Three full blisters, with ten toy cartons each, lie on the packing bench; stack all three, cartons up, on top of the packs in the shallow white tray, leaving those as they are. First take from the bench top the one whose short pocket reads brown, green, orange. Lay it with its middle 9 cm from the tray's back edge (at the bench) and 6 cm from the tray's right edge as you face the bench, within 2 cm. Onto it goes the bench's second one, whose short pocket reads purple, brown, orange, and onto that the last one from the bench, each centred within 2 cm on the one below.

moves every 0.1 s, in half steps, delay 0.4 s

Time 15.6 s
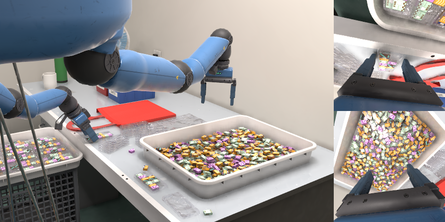C519 R550607588500600500402500520094e509567521 L425660630541587528444500583073e378594538

hold
hold
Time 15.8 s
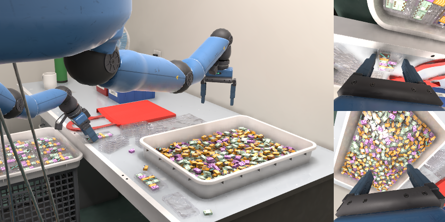C519 R550607588500600500402500520094e509567521 L425661630541587528444500583073e379594538

hold
L498498500500500500491
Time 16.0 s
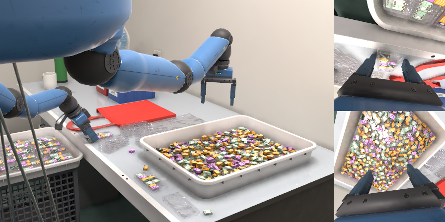C519 R550607588500600500402500520094e509567521 L425661630541587528444500583064e379594539

hold
hold
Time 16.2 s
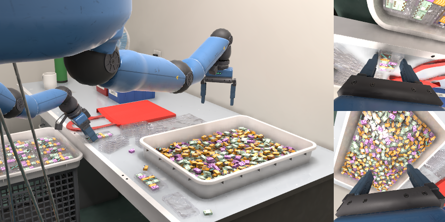C519 R550607588500600500402500520094e509567521 L425661630541587528444500583061e379594539

hold
L495496495
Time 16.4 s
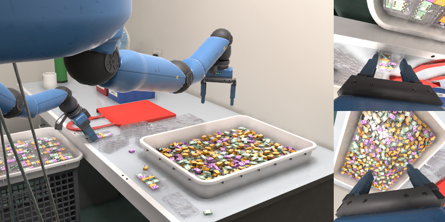C519 R550607588500600500402500520094e509567521 L425661630541587528444500583061e378594539

L489492491
L483490488
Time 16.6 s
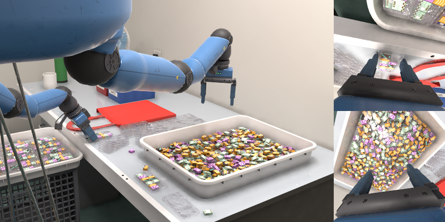C519 R550607588500600500402500520094e509567521 L424661630541587528444500583061e378594539

L479486488
L478486485
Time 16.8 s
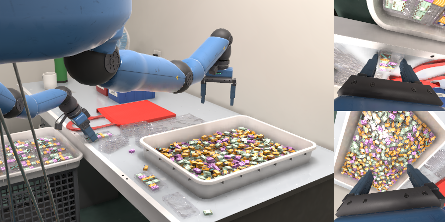C519 R550607588500600500402500520094e509567521 L424660630541587528444500583061e378595538

L476486485
L468484482
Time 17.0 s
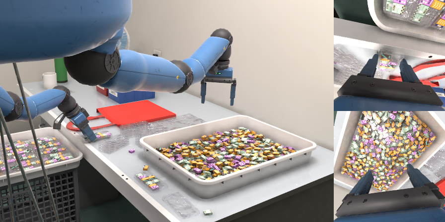C519 R550607588500600500402500520094e509567521 L422659628541587528444500583061e377598536

L459482475
L442478463
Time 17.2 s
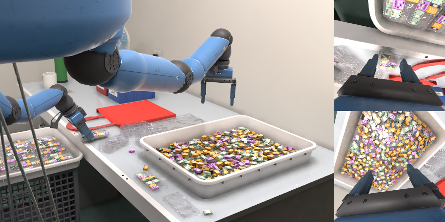C519 R550607588500600500402500520094e509567521 L419657627541587528444500583061e375601534

L427478455
L419486450
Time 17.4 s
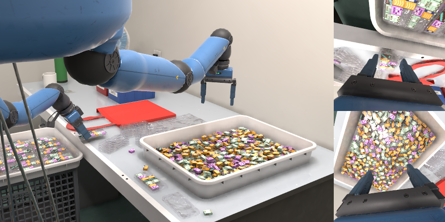C519 R550607588500600500402500520094e509567521 L415655625541587528444500583061e373604531

L417498448
L421522452
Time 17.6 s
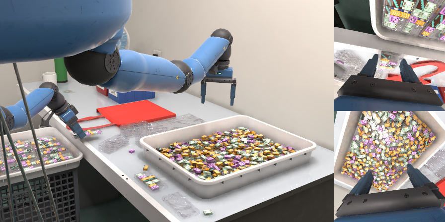C519 R550607588500600500402500520094e509567521 L410653622541587528444500583061e370609527

L432542460
L455554473
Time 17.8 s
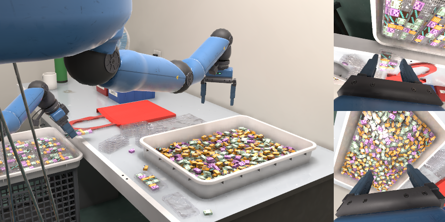C519 R550607588500600500402500520094e509567521 L401652616541587528444500583061e366613521

L477556487
L493542495
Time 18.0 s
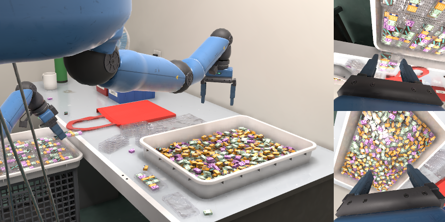C519 R550607588500600500402500520094e509567521 L392654611541587528444500583061e362617516

L498524498
L500510500
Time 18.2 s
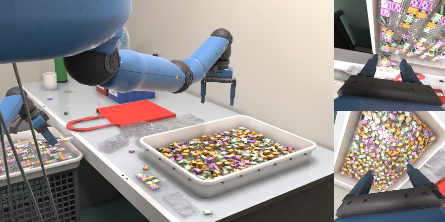C519 R550607588500600500402500520094e509567521 L387660607542587528444500583061e360620512

L500504500
hold
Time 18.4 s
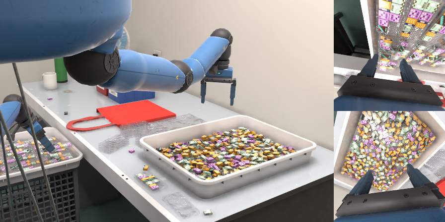C519 R550607588500600500402500520094e509567521 L386665607542587528444500583061e359620511

hold
hold
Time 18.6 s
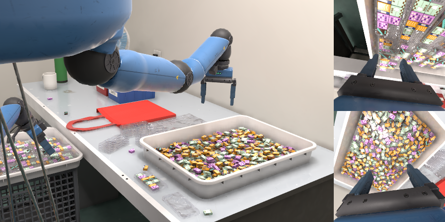C519 R550607588500600500402500520094e509567521 L386666607541587528444500583061e359620511

L504510502
L505520505502502498500
L504526502
